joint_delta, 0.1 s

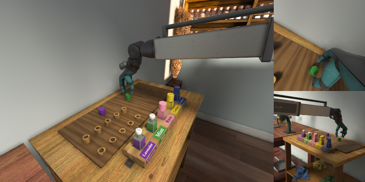R joints 4 82 270 -6 -57 15, 862 -58 59, -18 6 -98, 94 -28 -19, 50, tips 15 15 122, 23 79 123, 6 80 123, -9 32 79, -18 32 70. Torso joints 684. Camera 498 428 367, 47 -75 -46, -85 -52 -2

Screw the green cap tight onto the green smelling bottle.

R500499501500501500498t500500500i500498500m500498500r500500499l500500501
